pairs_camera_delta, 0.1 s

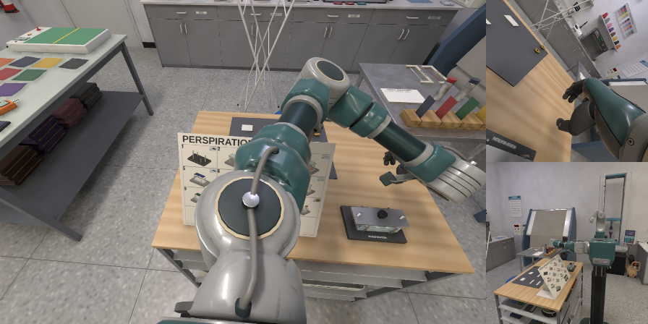R 454 27 619, 26 43 86, 5 -90 44, 44, tips 15 18 124, 24 76 125, 6 76 125, -10 40 66, -21 39 59. Base. Head -86 50. Camera 641, 0 -64 -77

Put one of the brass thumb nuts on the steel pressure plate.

position x=+13 y=-43 z=+27 rotation rx=+2.9 ry=+2.4 rz=-3.3 grip=+1 thumb thumb_x=+0 thumb_y=+0 thumb_z=+0 index index_x=+0 index_y=+0 index_z=+0 middle middle_x=+0 middle_y=+0 middle_z=+0 ring ring_x=+0 ring_y=+0 ring_z=-1 little little_x=+1 little_y=+0 little_z=+0 | base forward=+0 left=+0 turn_left=+0.0 | head pan=+0.1 tilt=+0.0
